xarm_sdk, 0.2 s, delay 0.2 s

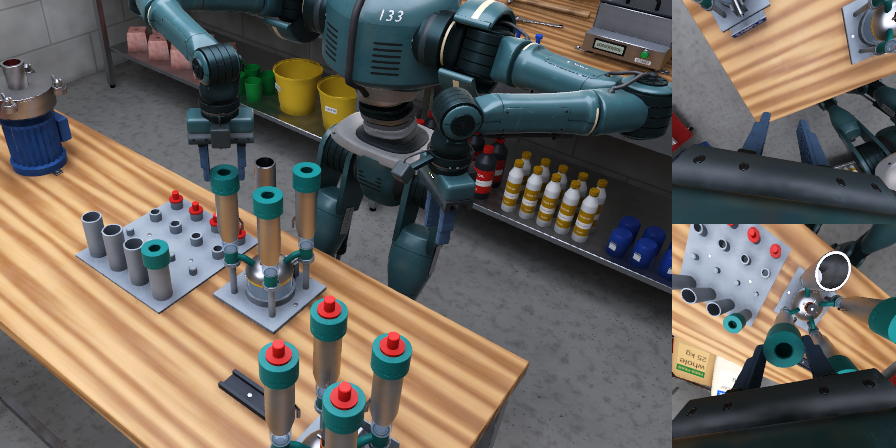R 451 -64 301, 0 -1 -100, -68 73 -1, 50. L 357 322 306, 0 0 -100, -62 -79 0, 38. Base. Camera 1140 658 949, -65 -45 -61, -59 81 4
right.set_servo_cartesian([451.4, -63.8, 301.3, -179.5, -0.1, -136.8])
right.set_gripper_position(389)
left.set_servo_cartesian([356.7, 322.4, 306.3, -179.9, 0.0, -38.1])
left.set_gripper_position(293)
base.move(0.0, 0.0, 0.0)

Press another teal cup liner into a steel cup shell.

right.set_servo_cartesian([451.1, -64.3, 282.7, -179.6, -0.1, -136.8])
right.set_gripper_position(296)
